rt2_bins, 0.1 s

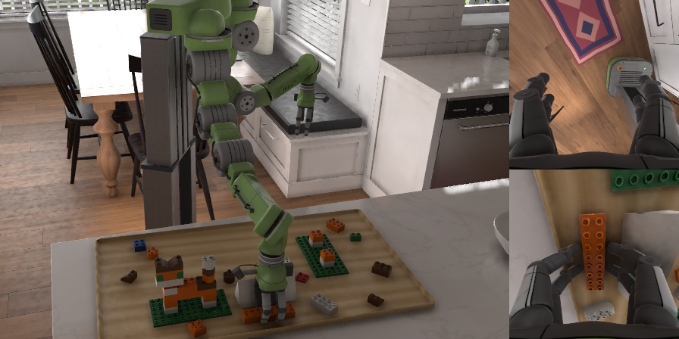R 371 -687 28, 0 0 -100, -40 91 0, 39, tips 18 -27 147, 18 28 147, -18 27 147, -18 -28 147. L 316 396 73, 0 0 -100, 0 -100 0, 126, tips 18 74 147, 18 -74 147, -18 -74 147, -18 74 147. Base. Camera 530 -1779 982, -17 87 -46, 98 20 3

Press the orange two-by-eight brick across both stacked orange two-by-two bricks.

0 128 128 128 128 128 128 176 128 128 128 128 128 128 128 128 128 128 128 128 128 128 128 128 128 128 0 128 128 128 128 128 128 128 128 128 128 128 128 128 128 128
